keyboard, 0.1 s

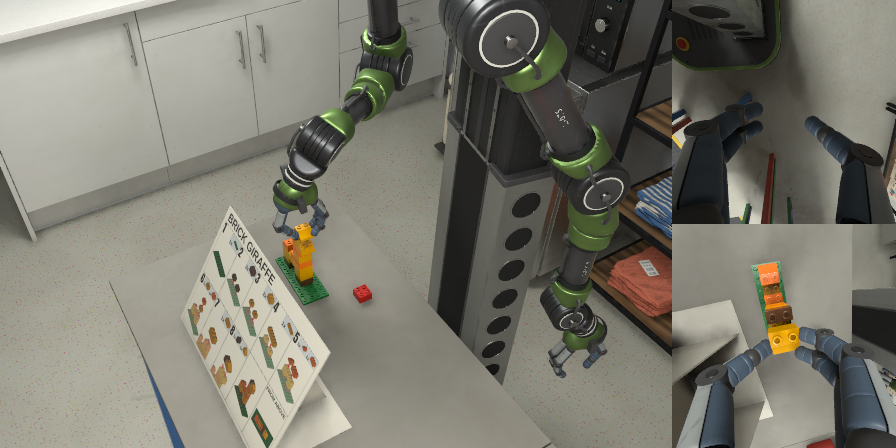R -84 999 1063, 9 99 13, 91 -14 38, 24, tips 0 -20 144, 12 22 146, -12 19 145. L 516 1301 928, 2 100 0, 98 -2 20, 46, tips 0 32 145, 12 -31 147, -12 -31 147. Base. Camera 1985, -1 68 73, 100 2 0

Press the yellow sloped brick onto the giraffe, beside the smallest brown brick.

R> a1 f4 x15 L> x1
